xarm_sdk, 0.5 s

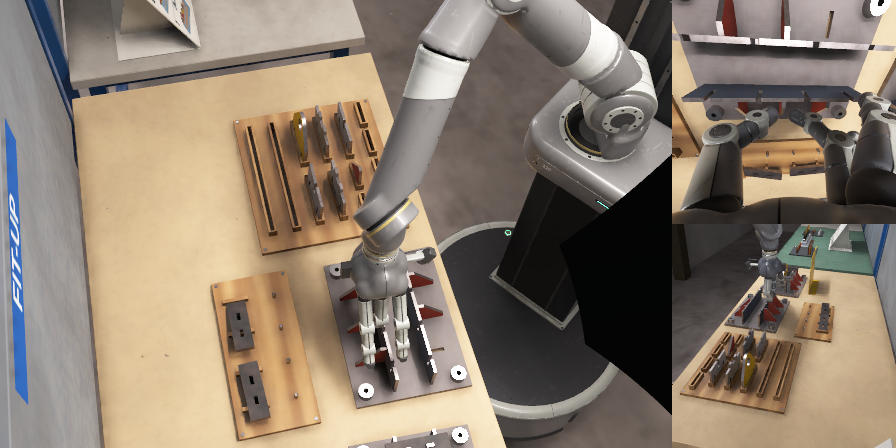R 547 -126 86, 8 6 -100, 60 79 9, 12, tips 0 -20 175, 30 103 173, 0 16 177, -30 106 172. Base. Camera 1134 242 1477, -41 -33 -85, -66 75 3
arm.set_servo_cartesian([547.4, -126.5, 86.2, 174.6, 1.8, 142.6])
arm.set_gripper_position(69)
arm.move_thumb(0.0, -19.6, 174.9)
arm.move_index(30.3, 103.0, 172.6)
arm.move_middle(0.0, 16.1, 177.4)
arm.move_ring(-30.3, 106.2, 171.5)
base.move(0.0, 0.0, 0.0)

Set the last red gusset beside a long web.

arm.set_servo_cartesian([489.1, -183.5, 114.2, 174.2, 1.1, 121.2])
arm.set_gripper_position(88)
arm.move_thumb(0.0, -20.7, 176.0)
arm.move_index(30.3, 123.0, 158.0)
arm.move_middle(0.0, 18.4, 178.5)
arm.move_ring(-30.3, 123.8, 157.9)
